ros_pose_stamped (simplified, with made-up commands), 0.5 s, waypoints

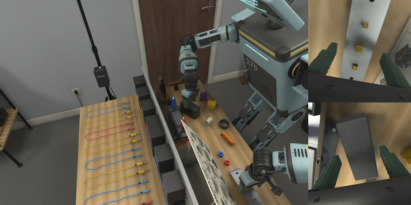R 433 -103 94, 0 0 -100, -86 -50 0, 69. L 375 438 53, 0 0 -100, 100 2 0, 77. Base. Camera 790 719 937, -12 -73 -68, -96 25 -9
right_pose: {position: {x: 0.4330, y: -0.1026, z: 0.0936}, orientation: {x: 0.867, y: -0.499, z: 0.001, w: 0.001}}
right_gripper: {position: 0.0691}
left_pose: {position: {x: 0.3745, y: 0.4384, z: 0.0528}, orientation: {x: 0.700, y: 0.714, z: -0.002, w: 0.000}}
left_gripper: {position: 0.0771}
base: {forward: 0.0000, left: 0.0000, turn_left: 0.000}

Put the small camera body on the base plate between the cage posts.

right_pose: {position: {x: 0.4328, y: -0.1030, z: 0.0791}, orientation: {x: 0.864, y: -0.503, z: 0.001, w: 0.000}}
right_gripper: {position: 0.0396}
left_pose: {position: {x: 0.3747, y: 0.4383, z: 0.0529}, orientation: {x: 0.700, y: 0.714, z: -0.002, w: 0.000}}
base: {forward: 0.0002, left: 0.0002, turn_left: 0.000}
